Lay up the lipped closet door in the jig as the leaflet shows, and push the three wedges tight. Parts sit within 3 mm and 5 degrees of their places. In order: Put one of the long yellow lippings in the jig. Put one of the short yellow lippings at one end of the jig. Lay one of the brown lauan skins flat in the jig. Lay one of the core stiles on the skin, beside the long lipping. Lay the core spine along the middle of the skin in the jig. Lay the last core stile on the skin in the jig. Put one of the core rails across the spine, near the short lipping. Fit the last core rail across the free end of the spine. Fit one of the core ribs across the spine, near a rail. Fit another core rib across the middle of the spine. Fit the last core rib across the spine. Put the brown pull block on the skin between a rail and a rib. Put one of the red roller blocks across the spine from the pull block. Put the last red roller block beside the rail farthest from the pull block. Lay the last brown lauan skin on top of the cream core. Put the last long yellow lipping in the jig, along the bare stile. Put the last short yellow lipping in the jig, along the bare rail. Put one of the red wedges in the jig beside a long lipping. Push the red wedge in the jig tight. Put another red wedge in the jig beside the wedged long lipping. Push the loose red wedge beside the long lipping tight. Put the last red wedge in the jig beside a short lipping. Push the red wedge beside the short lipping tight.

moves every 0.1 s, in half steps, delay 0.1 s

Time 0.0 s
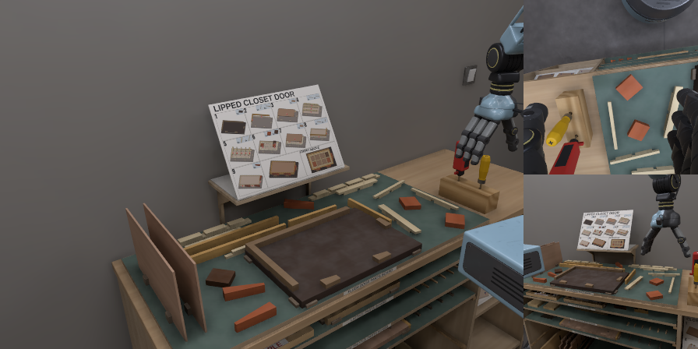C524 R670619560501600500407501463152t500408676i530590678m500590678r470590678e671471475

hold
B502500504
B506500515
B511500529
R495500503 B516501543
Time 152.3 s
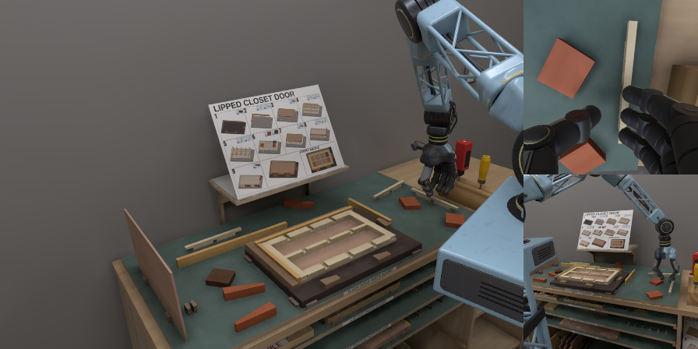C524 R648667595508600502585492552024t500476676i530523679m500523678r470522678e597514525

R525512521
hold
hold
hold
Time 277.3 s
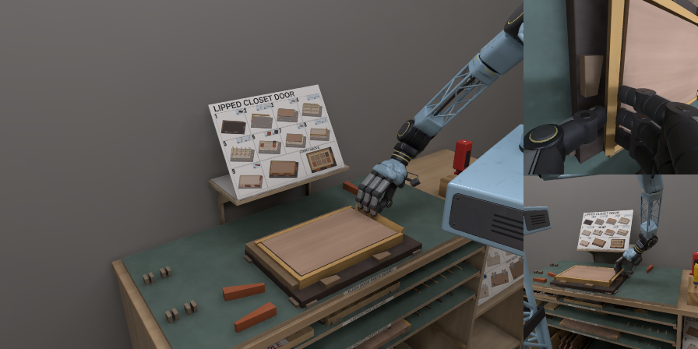C524 R582668563447578467434437459006t500485675i530514677m500514677r470514677e668525530

hold
hold
hold
hold
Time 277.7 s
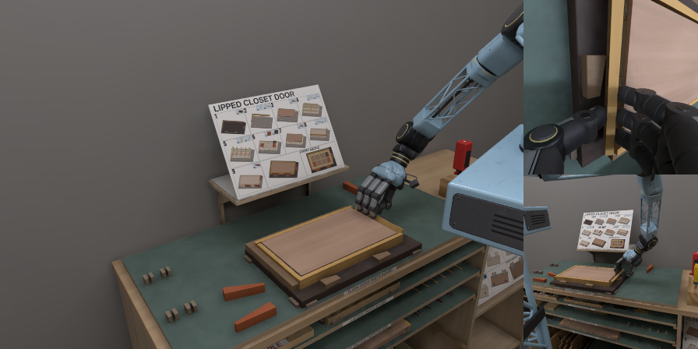C524 R582669563447578467434438459006t500485675i530514677m500514677r470514677e667526531

R498498499t500511496i500494498m500494498r500494498
R495496496t500501500i500499500m500499500r500499500
R491494495t500499500i500501500m500501500r500501500
R491494495
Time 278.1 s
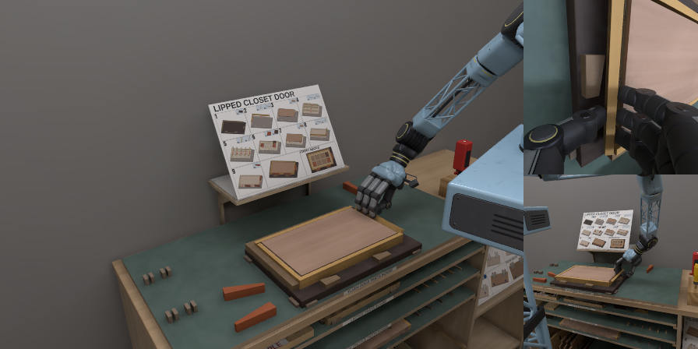C524 R581669563447578467434438459008t500484676i530515678m500515677r470515678e667526531

R494494494t500500499i500501500m500501500r500501500
R492496493t500500499i500502500m500501500r500502500
R490496492t500495499i500505500m500505500r500505500
R486496491t500490500i500509500m500509500r500510500
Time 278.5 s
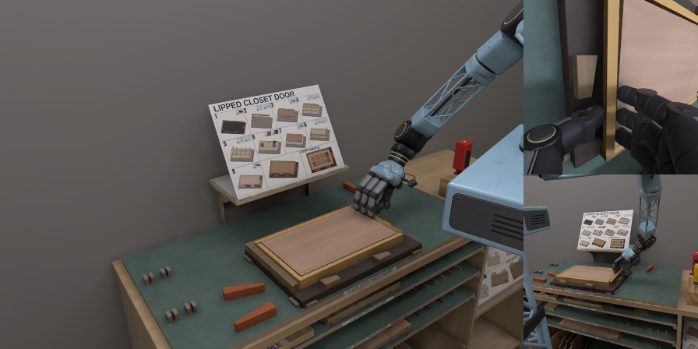C524 R580668561447578467433438459011t500482676i530516678m500516678r470517678e666524531

R486496491t500485500i500512500m500512500r500512500
R486498491t500485500i500511500m500511500r500510500
R484498491t500488500
R486498491t500496500
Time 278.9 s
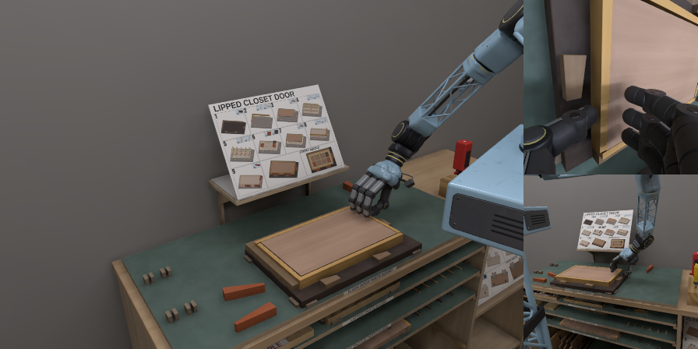C524 R577667560447578467434438459034t500470675i530527678m500527678r470528678e665523531

R491498495t500500501
Rt500503500
Rt500503500
Rt500503500
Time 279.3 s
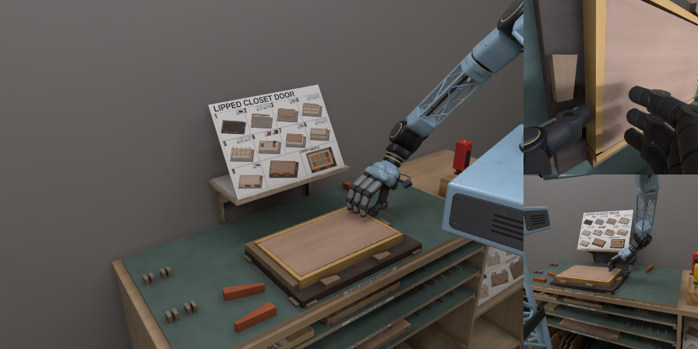C524 R575667559447578467433438459043t500465676i530530678m500530678r470530678e664523531

Rt500504500
hold
R500496500t500501500i500499500m500499500r500499500
R508480513501500498500i500501500m500501500r500501500
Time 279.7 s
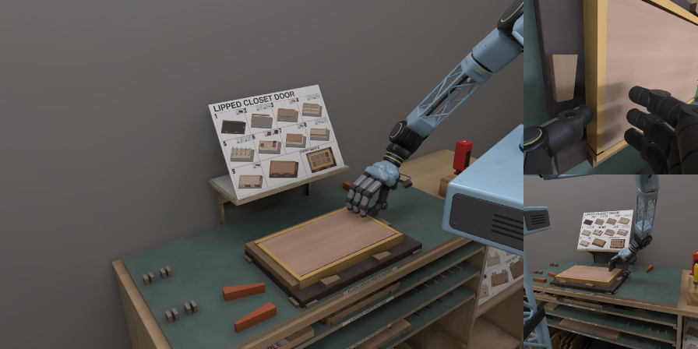C524 R575667559447578467433438459041t500466676i530530678m500530678r470530678e664523531

R517468531502500494500t500506499i500498500m500498500r500498500
R526476550504500493500
R531494565505500491500t500507499i500497500m500497500r500497500
R536506577508500488500t500501500i500499500m500499500
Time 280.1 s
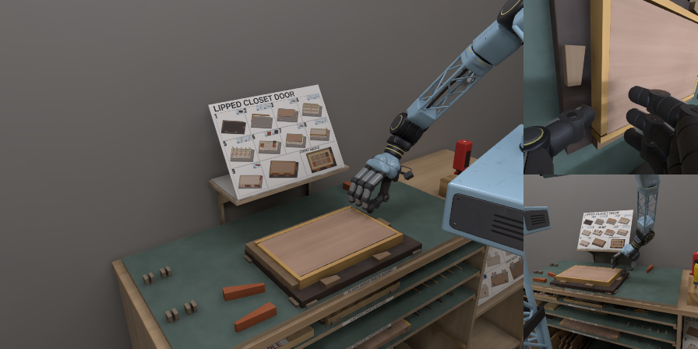C524 R578663563449580468432440458039t500468676i530530678m500530678r470530678e663519531

R538510584509500486500t500503499i500499500m500499500
R533508578509500486500t500511497i500494499m500494499r500494499
R529506573509500486500t500499500i500501500m500501500r500501500
R522502573509500486500t500505499i500498500m500497500r500497500
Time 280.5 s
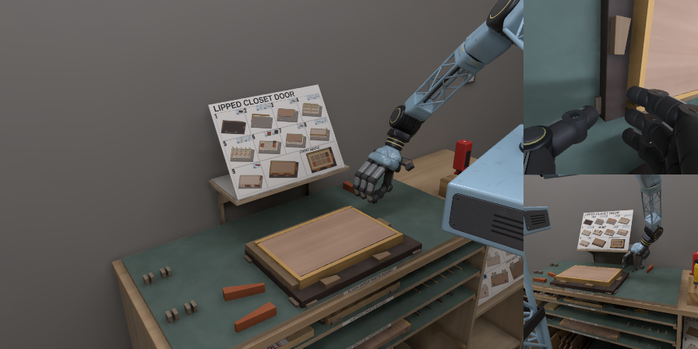C524 R586664582457586472427449455031t500474675i530527677m500527678r470527678e657520533

R514500578511500485500t500494502i500501501m500501501r500502501
R500500578513500481500
R488498574513500481500
R481496570513500481500
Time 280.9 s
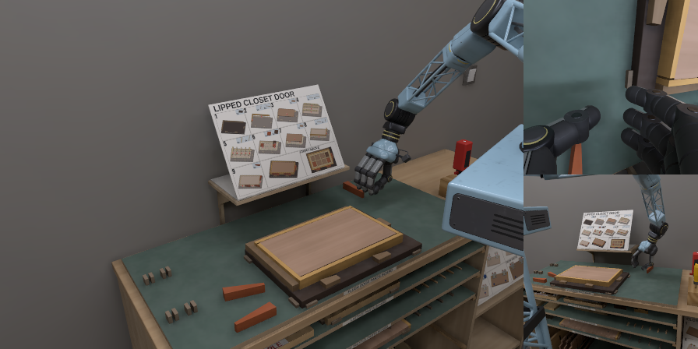C524 R590665599467592478422461452030t500474675i530526678m500526678r470526678e647522536

R478496567513502481500
R474500565513502481500
R472502565513500481500
R470504566513500481500
